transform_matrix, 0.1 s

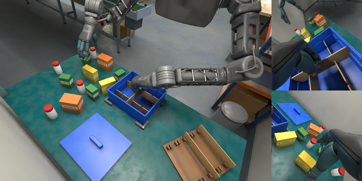R 438 -340 181, 0 0 -100, 99 15 1, 96, tips 15 -12 123, 21 106 124, 4 106 125, -13 107 122. L 472 -19 81, 1 -8 -100, 12 99 -8, 0, tips 16 -41 124, 25 -53 125, 7 -54 125, -10 -43 56. Base. Camera 922 167 630, -61 -27 -74, -48 87 8
right matrix: -0.146 0.989 0.005 0.438 0.989 0.146 0.003 -0.340 0.002 0.005 -1.000 0.181; gripper: 0.096; thumb: 0.015 -0.012 0.123; index: 0.021 0.106 0.124; middle: 0.004 0.106 0.125; ring: -0.013 0.107 0.122
left matrix: -0.993 0.121 0.010 0.472 0.120 0.989 -0.082 -0.019 -0.020 -0.080 -0.997 0.081; gripper: 0.000; thumb: 0.016 -0.041 0.124; index: 0.025 -0.053 0.125; middle: 0.007 -0.054 0.125; ring: -0.010 -0.043 0.056
base: 0.000 0.000 0.000

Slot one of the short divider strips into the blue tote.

left matrix: -0.993 0.120 0.011 0.473 0.119 0.990 -0.080 -0.019 -0.020 -0.078 -0.997 0.062; thumb: 0.017 -0.062 0.115; index: 0.021 -0.042 0.120; middle: 0.005 -0.043 0.120
